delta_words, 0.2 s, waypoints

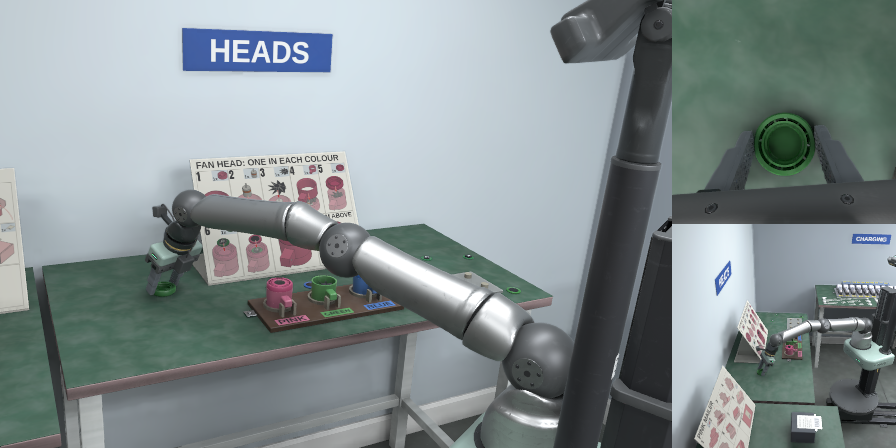R -349 624 1347, -35 90 26, 60 0 80, 54. Base. Camera 644, 2 32 95, 100 -6 0

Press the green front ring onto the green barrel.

R up 3 close 4 B500500500
